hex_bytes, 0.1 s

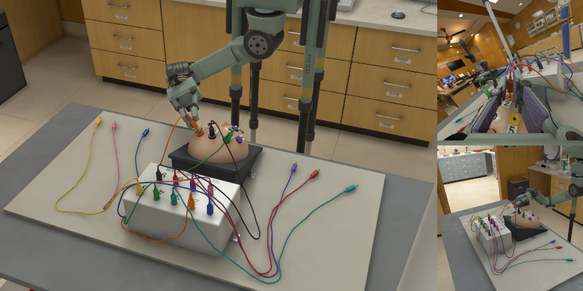R -83 714 1025, 20 -3 -98, -89 42 -19, 11. Base. Camera 896, -1 62 79, 100 2 0

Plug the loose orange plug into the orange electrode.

7CB800808800800800FFF800800800
